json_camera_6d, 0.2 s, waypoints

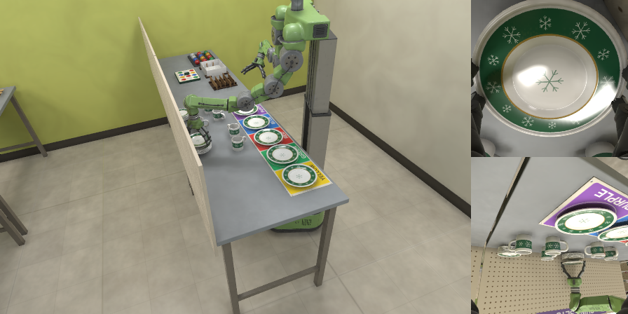R 134 -617 2331, -36 93 6, 78 34 -53, 126, tips 18 -101 127, 18 102 128, -18 102 128, -18 -102 129. L -229 -109 1845, 7 79 61, -91 -20 36, 126, tips 19 76 145, 18 -75 145, -18 -76 145, -18 75 145. Base. Camera 1919, -7 -79 -61
{"right": {"position": [0.134, -0.617, 2.331], "rotation": [0.514, 0.147, 0.845, 0.776, 0.339, -0.531], "gripper": 0.126, "thumb": [0.018, -0.101, 0.127], "index": [0.018, 0.102, 0.128], "middle": [-0.018, 0.102, 0.128], "ring": [-0.018, -0.102, 0.129]}, "left": {"position": [-0.229, -0.109, 1.845], "rotation": [-0.406, 0.583, -0.704, -0.911, -0.196, 0.363], "gripper": 0.126, "thumb": [0.019, 0.076, 0.145], "index": [0.018, -0.075, 0.145], "middle": [-0.018, -0.076, 0.145], "ring": [-0.018, 0.075, 0.145]}, "base": [0.000, 0.000, 0.000]}

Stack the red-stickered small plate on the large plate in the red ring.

{"right": {"position": [0.135, -0.617, 2.331], "rotation": [0.518, 0.149, 0.843, 0.775, 0.336, -0.536], "gripper": 0.126, "thumb": [0.018, -0.101, 0.127], "index": [0.018, 0.102, 0.129], "middle": [-0.018, 0.102, 0.129], "ring": [-0.018, -0.102, 0.129]}, "left": {"position": [-0.161, -0.187, 1.847], "rotation": [-0.209, 0.788, -0.579, -0.962, -0.061, 0.264], "gripper": 0.120, "thumb": [0.018, 0.067, 0.148], "index": [0.018, -0.059, 0.150], "middle": [-0.018, -0.062, 0.150], "ring": [-0.018, 0.057, 0.150]}, "base": [0.000, 0.000, 0.000]}
